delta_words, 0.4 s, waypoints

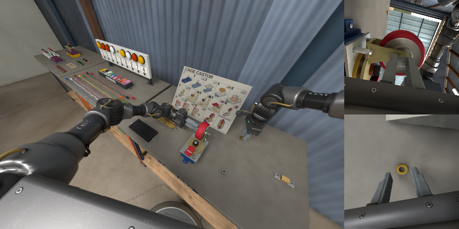R 418 558 377, -1 100 0, 31 0 95, 38. L 128 485 376, 78 0 -62, 0 -100 0, 18. Base. Camera 596, 0 72 69, 100 0 0

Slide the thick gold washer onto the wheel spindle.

R left 1 down 24 away 2 ccw 1 tipright 1 L up 1 tipaway 0 close 8 B500500500
